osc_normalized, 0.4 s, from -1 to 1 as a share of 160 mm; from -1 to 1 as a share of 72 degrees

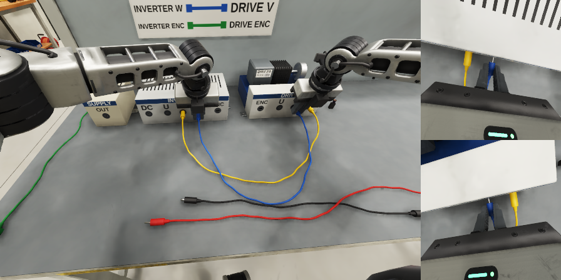R 519 -384 53, 35 -4 -94, -11 -99 0, 12. L 553 -61 52, 34 -4 -94, -11 -99 0, 12. Base. Head -11 46. Camera 118 -15 388, 68 -13 -72, -19 -98 0

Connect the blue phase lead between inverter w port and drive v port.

[0.096, -0.012, 0.001, 0.000, 0.000, 0.000, 0.99, 0.098, -0.006, -0.003, 0.000, 0.000, 0.000, 0.99, -0.002, 0.000, 0.000, 0.000, 0.000]
